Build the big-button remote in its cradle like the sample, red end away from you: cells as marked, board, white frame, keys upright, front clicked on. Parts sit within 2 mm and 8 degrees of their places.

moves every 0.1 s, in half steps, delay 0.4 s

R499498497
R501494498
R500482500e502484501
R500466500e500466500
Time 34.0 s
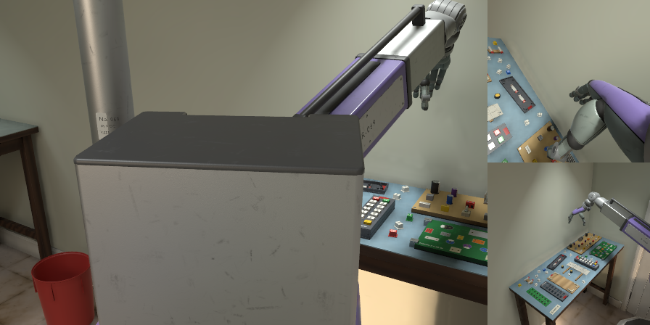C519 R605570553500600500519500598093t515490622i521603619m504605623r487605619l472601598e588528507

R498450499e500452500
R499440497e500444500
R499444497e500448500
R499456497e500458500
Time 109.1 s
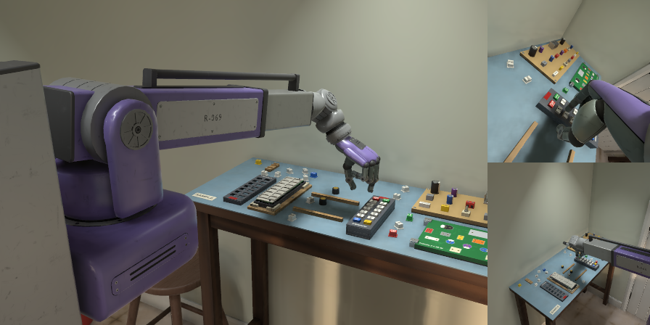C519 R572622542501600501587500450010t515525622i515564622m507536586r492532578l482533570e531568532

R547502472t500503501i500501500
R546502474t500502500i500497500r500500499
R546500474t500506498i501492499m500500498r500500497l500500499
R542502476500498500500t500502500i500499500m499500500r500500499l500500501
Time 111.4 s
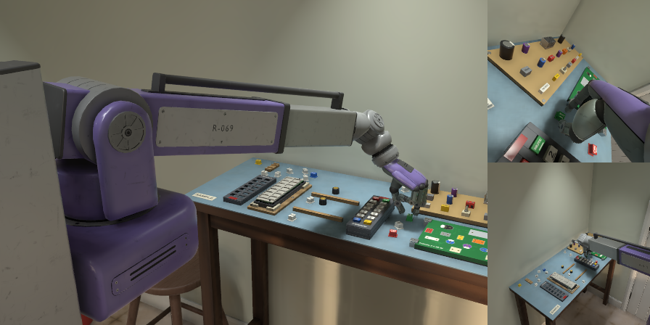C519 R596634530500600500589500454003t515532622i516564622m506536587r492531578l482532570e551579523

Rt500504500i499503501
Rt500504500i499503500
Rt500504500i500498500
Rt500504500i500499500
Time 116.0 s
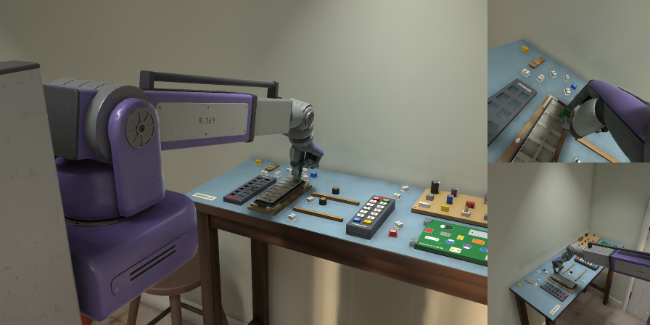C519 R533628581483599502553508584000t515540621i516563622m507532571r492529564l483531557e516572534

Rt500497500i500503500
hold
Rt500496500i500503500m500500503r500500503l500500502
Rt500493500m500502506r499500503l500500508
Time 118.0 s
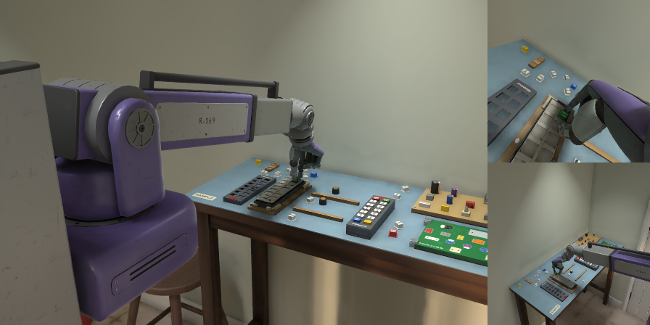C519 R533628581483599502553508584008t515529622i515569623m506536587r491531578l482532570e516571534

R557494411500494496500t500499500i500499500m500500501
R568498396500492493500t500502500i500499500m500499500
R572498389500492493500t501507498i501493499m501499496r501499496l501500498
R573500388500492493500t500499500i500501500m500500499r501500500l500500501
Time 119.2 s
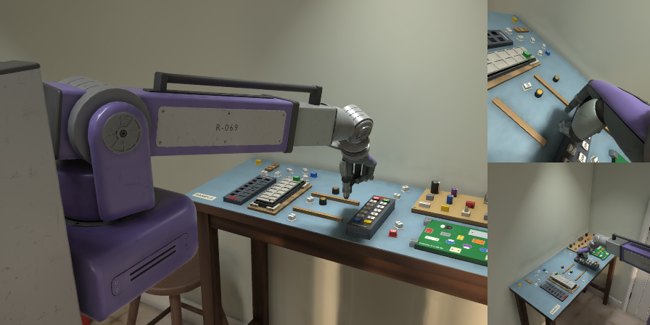C519 R562624538493600500543503590003t515532622i516564622m506536587r492531578l482532571e537568496

R534514446498496496500
R519530472
R506538490
R501532498
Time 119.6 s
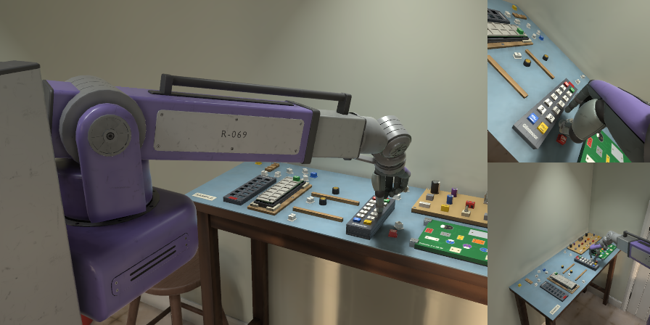C519 R578624514498600501537500593003t515532622i516564622m506537587r492531578l482532571e550569475

R500518500
R498508499
R498502499
hold
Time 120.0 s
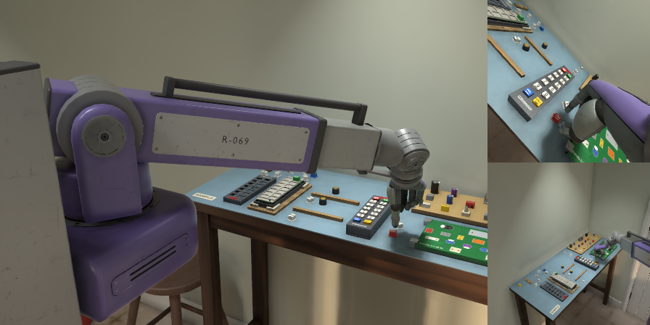C519 R581629509500600500536500593003t515532622i516564622m506537587r492531578l482532571e552573472

hold
hold
hold
R500502500
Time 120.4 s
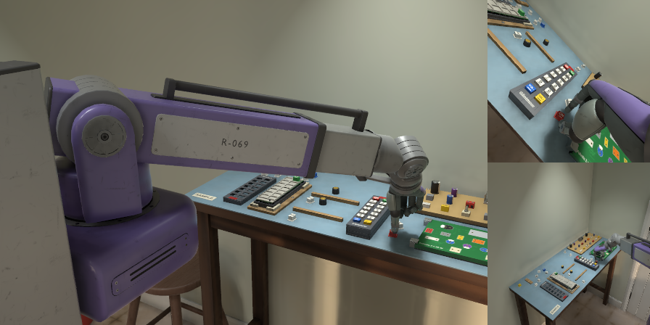C519 R581632509500600500536500593003t515532622i516564622m506537587r492531578l482532571e552575472

R499506502
R498514503501502498500
R497520505501504498500
R497518505
R498510503t500502500i499504500
R497504501t500505500i500501500
R498502499
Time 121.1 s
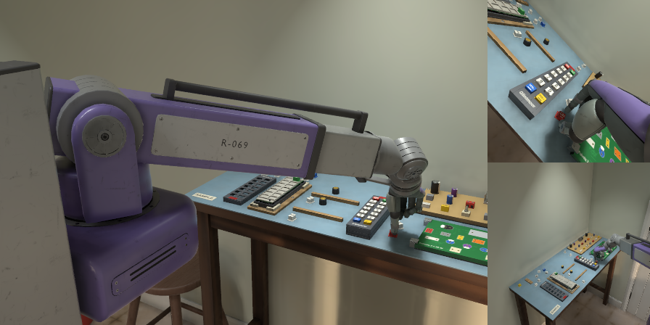C519 R581634510500600500537500593003t515532622i516564622m506537587r492531578l482532571e552578473

Rt500504500i500500501
Rt500503500
Rt500503500i500499500
Rt500503500i500497499
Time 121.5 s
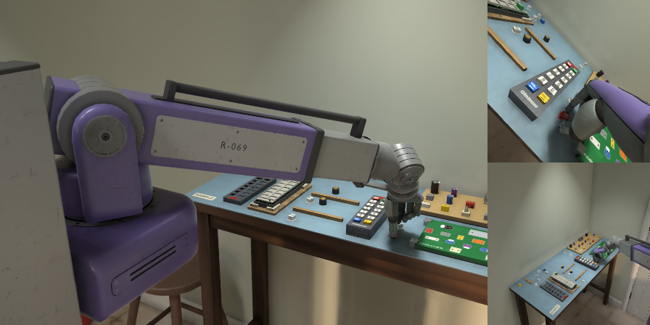C519 R581636510500600500538500593003t515533622i515566622m506537587r492531578l482532571e552579473

Rt500503500i501496499
Rt500501500i500501500
Rt500503498i500500501m500499499r500500499l500500499
R500496500t501508496i501495499m500498496r500499496l501500497
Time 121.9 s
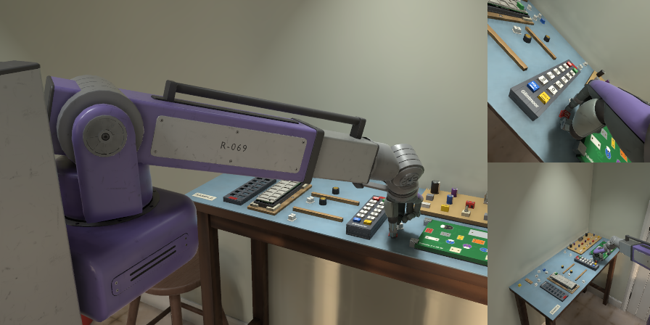C519 R581636510500600500538500593000t515538622i515566623m506537587r492531578l482532571e551579473

R500490500t501511495i501490498l502499496
R495476504t501509496m500498496r500499496l502500496
R490456513499502502500m500498496r500499496l502500496
R476444532498502503500m500498496r500499496l501499496
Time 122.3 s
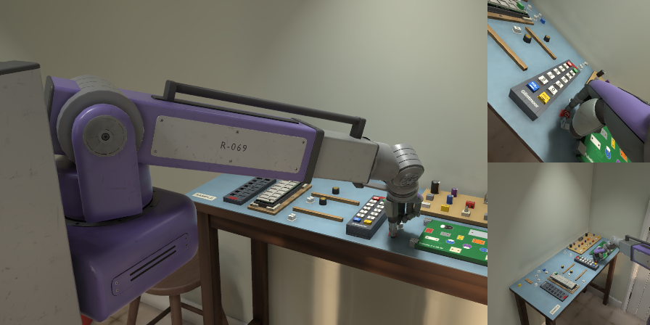C519 R581636510500600500538500593000t515539621i516565623m506536586r492531578l482532570e551579473

R457446556499504506500t500508497m500498496r500499496l501499496
R441462579499506506500m501499496r500499496l501499496
R429480597498506508500m501499496r500499496l501500497
R423492606498506508500m500499496r500499496l500500497
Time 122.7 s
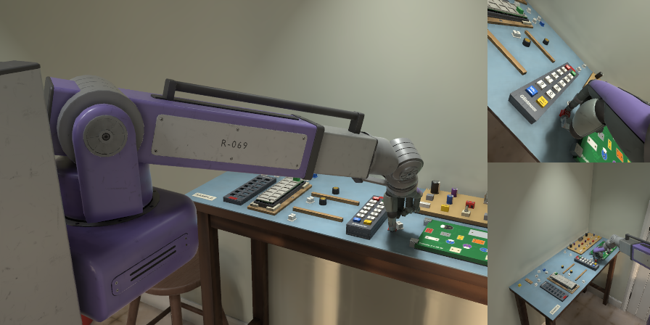C519 R580630512500600500538500592000t516541620i516564622m506535583r492530573l483531565e550573476

R422498607498508508500m500499496r500499496
R422498607498508508500m500499496r500500496l500500498
R422498607498508508500m500499496l500501499
R422498607499508509500m500499496r500500497
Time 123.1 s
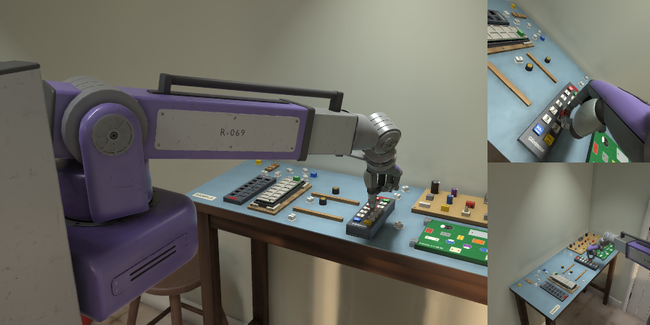C519 R568624528495600498542504591000t516541621i516564622m507534579r492529569l484530560e540568492

R422500607499506509500m500499496
R423498606499506509500
R423498606498508508500m500500497r499501498l501500500
R426498601499508509500
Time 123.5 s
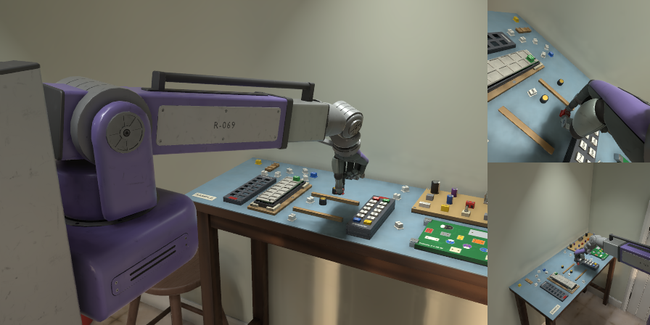C519 R552624550490599496546509588000t515541621i516564622m507533575r492529565l483531557e529567511

R431498594499506509500
R445498574500506507500
R464498549
R481500524501502503500
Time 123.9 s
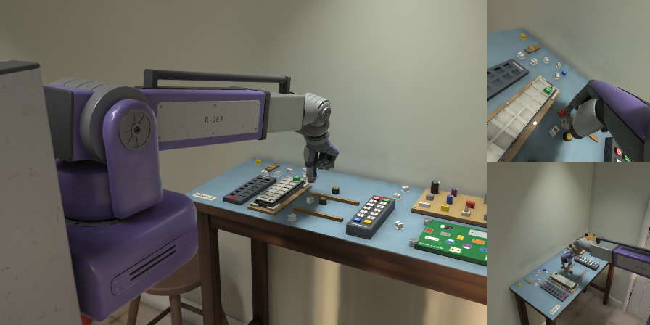C519 R537624571484599495550513586000t515541620i516564622m507532571r492529564l483531557e518567530

R493504508
hold
hold
hold
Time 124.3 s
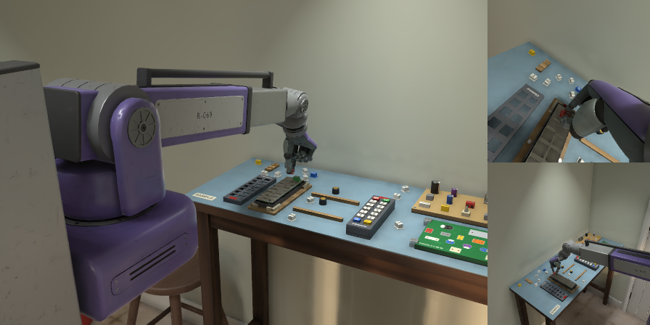C519 R527624584480598495552515584000t515541620i516564622m507533570r492529564l483531556e513567541

hold
hold
hold
hold
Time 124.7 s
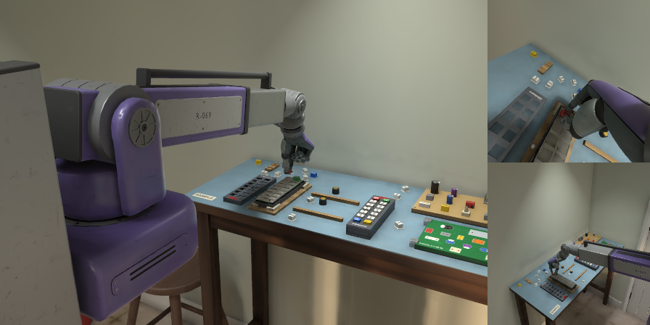C519 R527625585479598495552515584000t515541620i516564622m507533570r492529564l483531556e513568541

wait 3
R499500497501500498500t501507498i501491498
R500504496504502498500
R499512495508504495500
R499516495510506494500
R499512495508504495500
R500506496
R502502497501502498500
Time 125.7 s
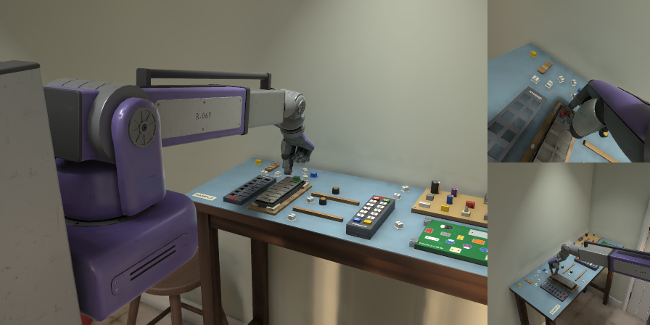C519 R527626585480598496553514584000t515540621i516563622m507533570r492529564l483531556e512569539

R504500498t501506498i501493499r500500499
Rt500502499i500498499l500500501
Rt500499500i500501500r499500500l499500500
Rr499500500l501500500
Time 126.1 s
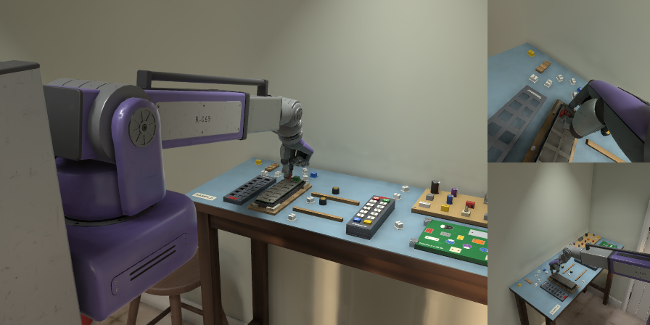C519 R527628584483599501555509583000t515540621i516563622m507533570r492529564l483531556e510572538

Rt500499500i500501500r500501500l501500500
Rt500499500i500501500r501500500l501500500
R501498498t500497500i500503500
Rt500497500i500503500
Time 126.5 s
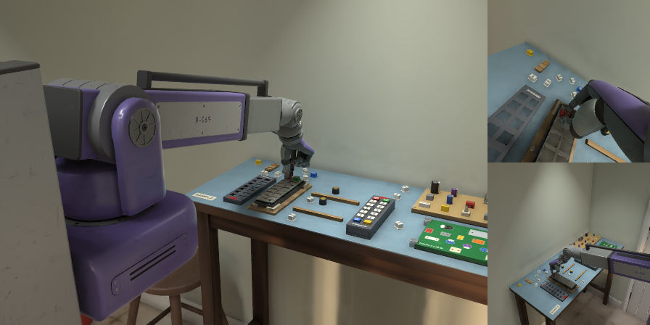C519 R527628584484599501556509582000t515539621i515565622m507532570r492529564l482531556e510572538

Rt500494500i500504500m500500503r499500503l500499504
Rt500491500m500502511r499499506l500500504
Rm500501508r499501509l500501507
Rm500500508l500501505
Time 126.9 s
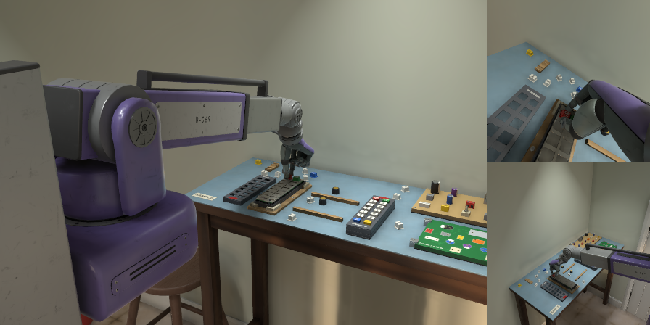C519 R527628584484599501556509582000t515537621i516567622m507532570r493529564l483531556e510572538

Rm500501506r500503507l500501509
Rt500499501i499499501l500501508
Ri499498501r500501503l500501502
Rm499501503l500501502
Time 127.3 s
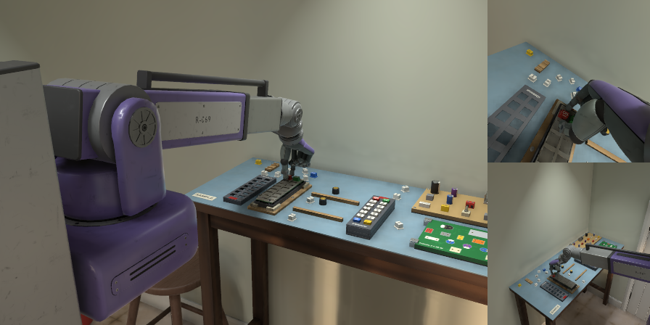C519 R527628584484599501556509582008t515529621i516570622m507533578r492529572l483531562e510572538

R501492498t500502500i500501500m499502503l500501502
R501484498i500497500
R508478495502504501500t501504499i501494500m500501501l500500501
R521476489502514501500t501508497i501489498m500499497r500499497l500499498
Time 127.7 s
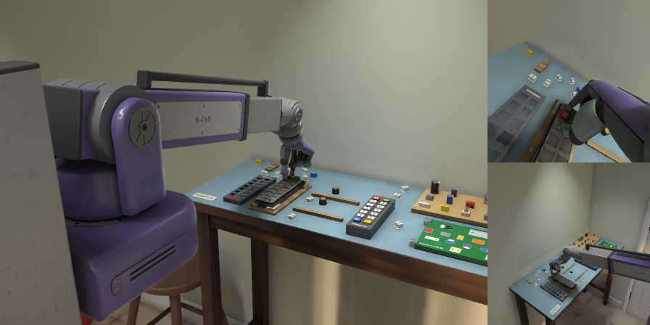C519 R527628584484599501556509582009t515527622i515569623m507534584r492531578l482532568e510572538

R546482481503534499500t500501500i500499500m500501500r500500499l500500501
R576490470502554497500t500498501m500501501
R599496463502572497500m500501502r500501501
R613498458504582498500
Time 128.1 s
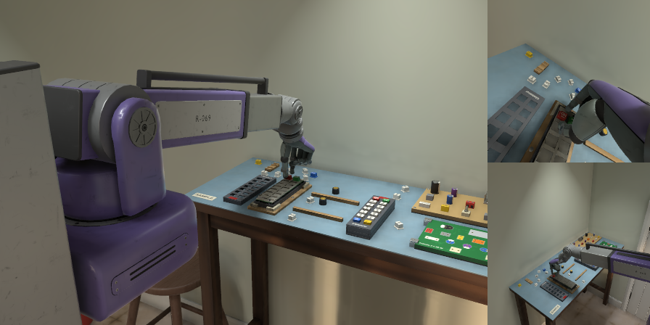C519 R528626584483599502557508581005t515530622i515565623m506536586r492531578l482532570e511569537

R619498456504586498500i500501500
R620498457503586495500
R620498457501588494500
R620498457500588493500
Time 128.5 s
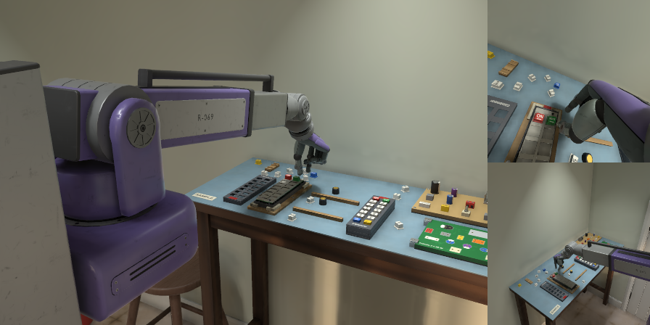C519 R541624580485599508580507560005t515530622i515565623m506537586r492531578l482532570e514569535

R619498459500588493500
R619498459499588495500
R607498464499580495500
R591500468498568496500
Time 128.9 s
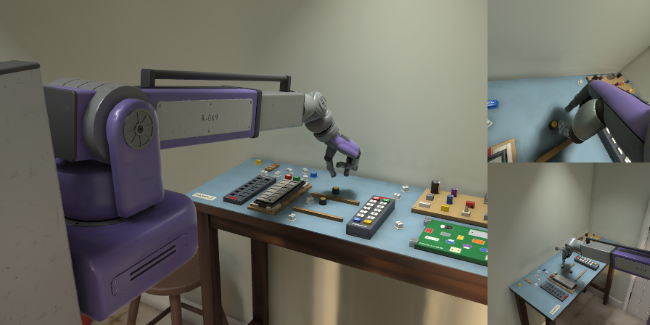C519 R564624572494598516600505506006t515530622i515565623m506537587r492532578l482532570e525569538

R564512478498548496500
R536530486498526496500
R513538494498510499500
R502532497
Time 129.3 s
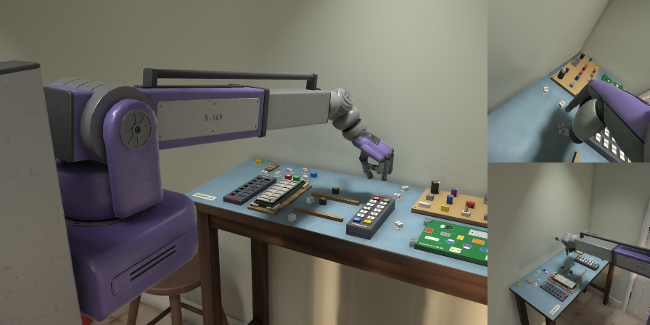C519 R589624564508598516584502446006t515530622i515566623m506537587r492532578l482532570e546571549

R499518497
R498508499
hold
hold
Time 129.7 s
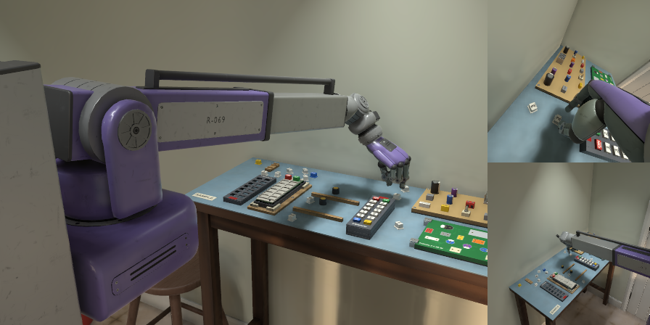C519 R596630561511599513574500433006t515530622i515566623m506537587r492532578l482532570e552577552

hold
hold
R501500498501502498500
R503504499501504498500
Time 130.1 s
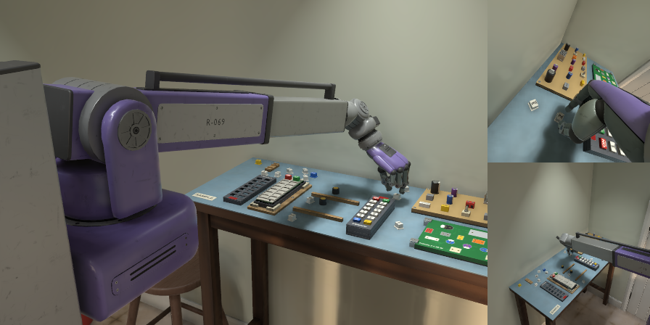C519 R596632561511599513574500433006t515530622i515566623m506537587r492532578l482532570e551578552

R504514500500508500500
R505520503500512500500
R505516503500510500500
R502510501500508500500t500502500i500498500
R501504498t500506500i501495499
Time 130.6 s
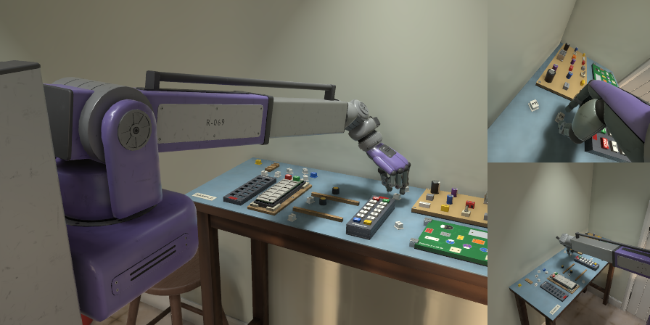C519 R597633561512598513572500431006t515530622i515566623m506537587r492532578l482532570e552579553

hold
R501500498t500505500
Rt500502499i499503501
Rt500506497i500498500m500499498r500499497l501500499
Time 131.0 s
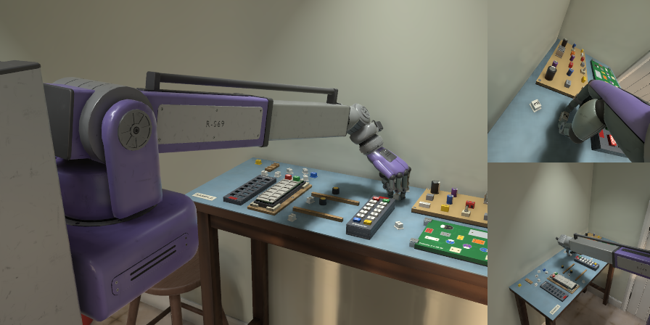C519 R597636562513598512568500427005t515531622i515565623m506536587r492532578l482532570e553581555

Rt501509496i501492498m500498496r500499496l501499496
Ri502489498m500498496l502499496
Rt501509497i502488497m500498496r500499496l502499496
Rm500498496r500499496l501499496
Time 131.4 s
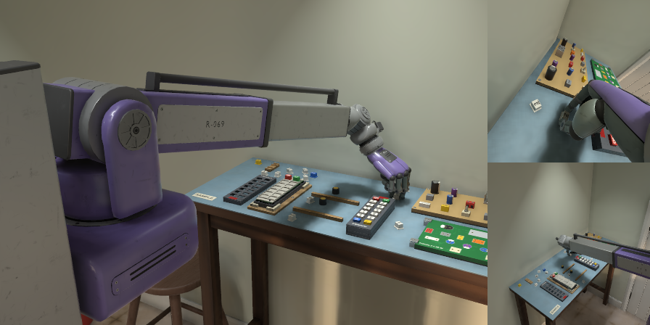C519 R598636562513598512568500427001t515535622i516564622m506536587r492532578l482532570e554582555

R499494497t501510497i501488497m501499496r500499496l501499496
R499488497t501511497m501499496r500499496l501499496
R491472499m500499496r500499496l501500496
R480452502501498503500m500499496r500499496
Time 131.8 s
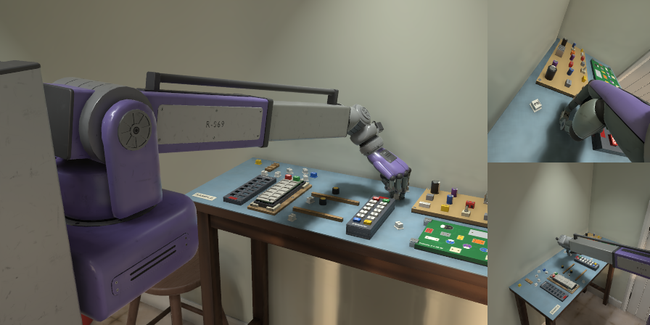C519 R598636562513598512568500427000t515536621i516562622m506534582r492531574l483531565e554582555

R455442508500494504500m500499496r500499496
R424446515500492507500m500499496r500499496l500500498
R394464521499490509500
R378480525500488512500m500500497r500500496l500501499
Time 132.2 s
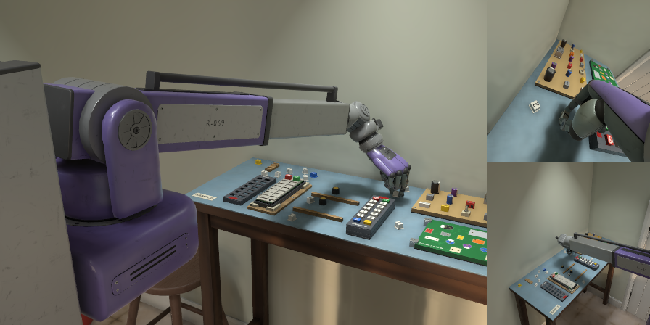C519 R596632562512599512568500427000t515536622i516562622m507532576r492529569l484530559e552578555

R370494528499486513500
R365498527499486513500
R364498529499486513500m500501498r500500498
R364498529499486513500
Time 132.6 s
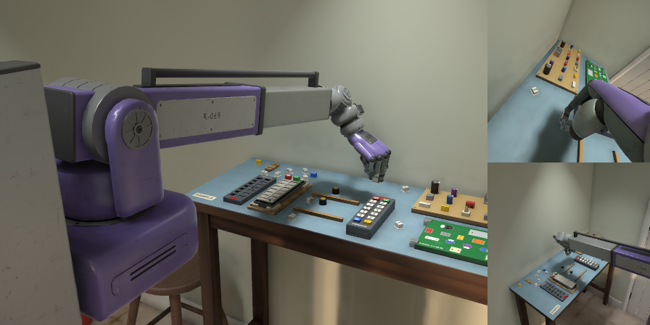C519 R578624566506599512573504432000t515536622i516562622m507532572r492528566l483530557e537570556

R370498528499486513500
R379500524499486513500
R400500520500488512500
R434498514
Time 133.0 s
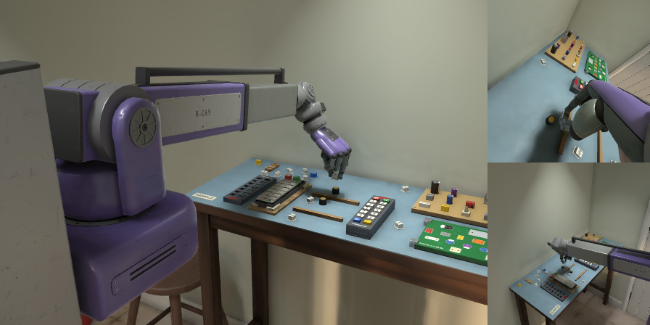C519 R554624572498599512578509438000t515536622i516562622m507533570r492528565l483531557e521568558

R464500506500496504500
R486504501
R497506498
hold
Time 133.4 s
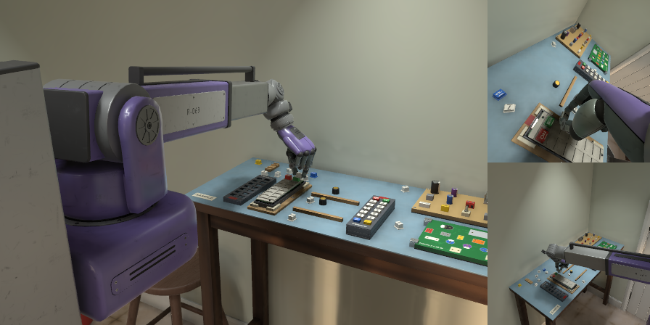C519 R531624577490599511582514445000t515536622i516562622m507533570r492528564l483531557e501567560

R501500498
hold
R501498498
hold
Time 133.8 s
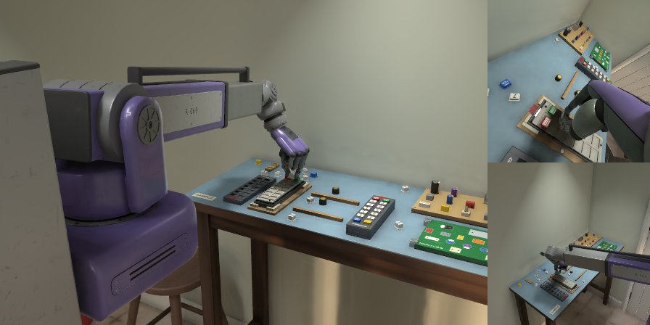C519 R529625577489599510583515446000t515536622i516562622m507533570r492528564l483531557e500567561

hold
R501500498498500499500
R501504498497500498500
R500512500492502493500
R500516500490502489500
R500512500491502492500
R501506498
